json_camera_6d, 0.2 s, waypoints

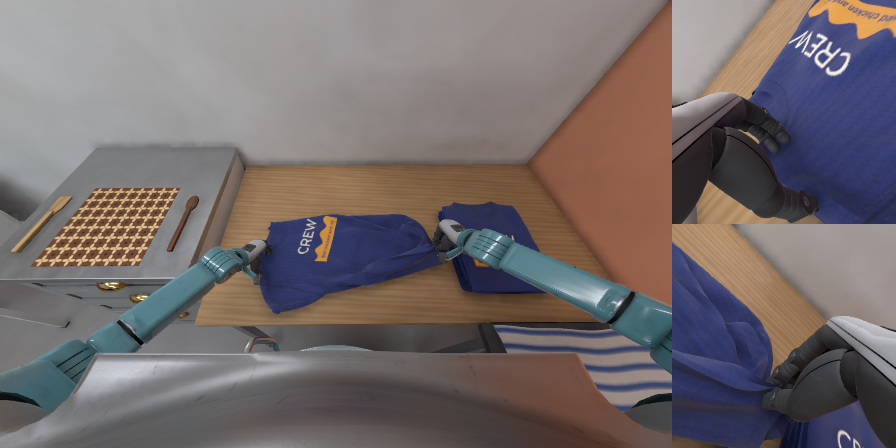R 320 62 705, 0 50 86, 0 -86 50, 0, tips 15 35 125, 22 50 126, 5 50 126. L -244 129 753, 0 57 82, -20 80 -56, 60, tips 15 -9 125, 21 -84 125, 4 -84 125. Base. Head 0 55. Camera 1516, 0 -57 -82
{"right": {"position": [0.320, 0.062, 0.705], "rotation": [-1.000, -0.004, 0.001, 0.004, -0.863, 0.505], "gripper": 0.000, "thumb": [0.015, 0.035, 0.125], "index": [0.022, 0.050, 0.126], "middle": [0.005, 0.050, 0.126]}, "left": {"position": [-0.244, 0.129, 0.753], "rotation": [0.981, 0.161, -0.112, -0.196, 0.802, -0.564], "gripper": 0.060, "thumb": [0.015, -0.009, 0.125], "index": [0.021, -0.084, 0.125], "middle": [0.004, -0.084, 0.125]}, "base": [0.000, 0.000, 0.000], "head": [0.001, 0.959]}

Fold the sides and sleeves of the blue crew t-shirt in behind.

{"right": {"position": [0.320, 0.062, 0.705], "rotation": [-1.000, -0.003, 0.001, 0.003, -0.863, 0.505], "gripper": 0.000, "thumb": [0.020, 0.075, 0.105], "index": [0.018, 0.025, 0.112], "middle": [0.005, 0.036, 0.117]}, "left": {"position": [-0.242, 0.131, 0.756], "rotation": [0.980, 0.165, -0.112, -0.199, 0.803, -0.561], "gripper": 0.061, "thumb": [0.015, -0.008, 0.125], "index": [0.021, -0.084, 0.126], "middle": [0.004, -0.085, 0.125]}, "base": [0.000, 0.000, 0.000], "head": [0.001, 0.959]}
